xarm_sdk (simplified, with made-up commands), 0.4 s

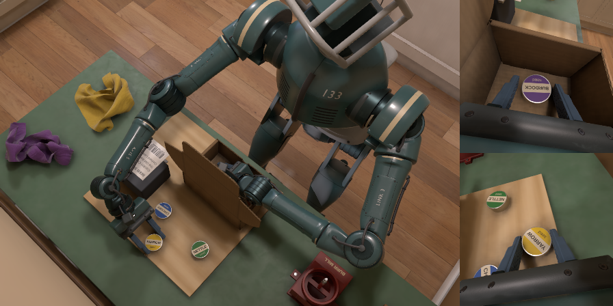R 612 -99 24, 0 73 -68, 100 0 0, 47. L 349 -115 28, -1 -78 -63, -100 0 0, 59. Base. Camera 769 291 1290, -35 -29 -89, -67 75 2
right.set_servo_cartesian([611.8, -98.6, 24.5, -179.7, -47.1, 89.9])
right.set_gripper_position(366)
left.set_servo_cartesian([349.4, -115.2, 28.2, 179.6, -51.1, -89.9])
left.set_gripper_position(458)
base.move(0.0, 0.0, 0.0)

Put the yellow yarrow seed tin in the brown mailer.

right.set_servo_cartesian([607.3, -102.4, 34.5, -177.8, -46.7, 88.5])
right.set_gripper_position(344)
left.set_servo_cartesian([349.4, -113.1, 47.1, 179.6, -51.1, -89.8])
base.move(-0.2, -0.1, 0.0)
